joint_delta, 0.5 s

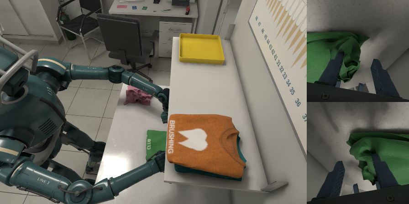R joints 83 19 -85 50 -79 52 -73, 695 -72 968, 38 50 -78, -90 0 -44, 48. L joints 79 15 -75 48 -91 56 -71, 695 49 967, 38 -49 -78, 89 -2 45, 48. Torso joints 406. Base. Camera 593 -430 1813, -4 62 -78, 100 6 0

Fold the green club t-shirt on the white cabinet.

R497494501490494484489494 L498490503481499487479497 B500500500
